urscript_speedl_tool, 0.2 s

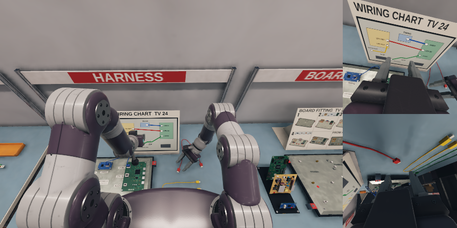R 60 830 314, -56 72 -41, 59 -1 -81, 50. L -176 642 393, -1 74 67, 100 0 2, 50. Base. Camera 899, 0 76 65, 100 0 0

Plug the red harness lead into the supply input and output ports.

speedl(in_tool([-0.001, 0.000, -0.001, 0.00, 0.00, 0.00]), a=5) # right
rq_move(128) # right
speedl(in_tool([0.000, 0.000, 0.000, 0.00, 0.00, 0.00]), a=5) # left
rq_move(120) # left
set_base([0.000, 0.000, 0.00])
